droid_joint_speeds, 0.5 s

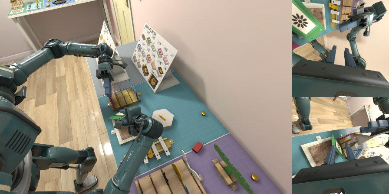R joints 48 17 -31 83 -82 96 -131, 464 -16 146, -31 81 -50, 18 56 81, 30. L joints 82 49 -80 94 -38 69 19, 439 82 209, -26 -84 -48, -12 -46 88, 26. Torso joints 358. Base. Camera 434 -433 711, 22 62 -75, 91 -40 -7

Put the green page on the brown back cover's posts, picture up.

[-0.19, 0.03, 0.00, -0.02, -0.06, -0.12, -0.54, 0.73, -0.36, 0.34, 0.11, 0.34, 0.27, -0.56, -0.03, 0.76, 0.000, 0.000, 0.000, 0.000]
